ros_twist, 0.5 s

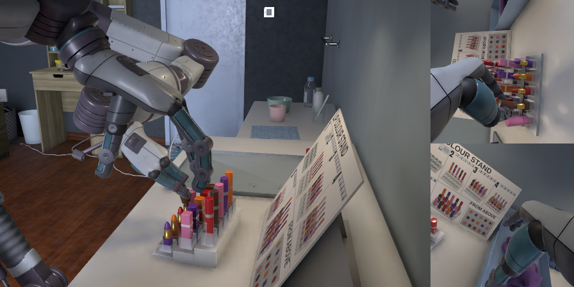R 581 -280 253, 0 0 -100, 100 0 0, 119, tips 21 -14 152, 30 130 154, 6 130 155. L 527 14 96, 52 43 -74, -70 71 -8, 4, tips 22 -40 153, 24 -74 155, 9 -55 79. Base. Camera 793 -796 462, -22 93 -30, 97 23 0

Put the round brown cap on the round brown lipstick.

right_twist: {linear: {x: 0.000, y: 0.000, z: 0.000}, angular: {x: 0.00, y: 0.00, z: 0.00}}
right_gripper: {position: 0.119}
right_thumb: {thumb_x: 0.000, thumb_y: 0.000, thumb_z: 0.000}
right_index: {index_x: 0.000, index_y: 0.000, index_z: 0.000}
right_middle: {middle_x: 0.000, middle_y: 0.000, middle_z: 0.000}
left_twist: {linear: {x: -0.001, y: -0.001, z: -0.017}, angular: {x: 0.00, y: 0.00, z: 0.00}}
left_gripper: {position: 0.000}
left_thumb: {thumb_x: 0.000, thumb_y: 0.000, thumb_z: 0.000}
left_index: {index_x: 0.000, index_y: 0.000, index_z: 0.000}
left_middle: {middle_x: 0.000, middle_y: 0.000, middle_z: 0.000}
cmd_vel: {linear: {x: 0.000, y: 0.000}, angular: {z: 0.000}}
